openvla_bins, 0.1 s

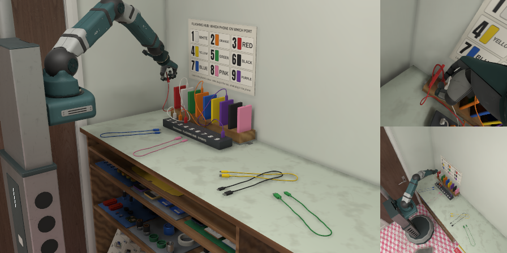R -109 -225 2327, -13 83 53, 75 -27 61, 2, tips 20 34 107, 18 57 107, 6 46 63. Base. Camera 732, -1 -95 -32

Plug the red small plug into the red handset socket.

139 124 141 129 130 130 1 128 128 128 128 128 128 128 128 128 128 128 128
